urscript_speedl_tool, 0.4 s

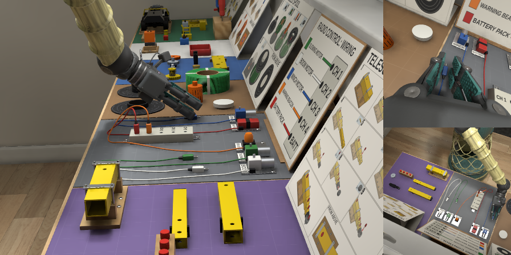R -21 458 1568, 78 61 12, 15 1 -99, 19. Camera 493, -1 31 95, 100 4 0

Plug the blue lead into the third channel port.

speedl(in_tool([-0.002, 0.000, 0.001, 0.00, 0.00, 0.00]), a=5)
rq_move(255)
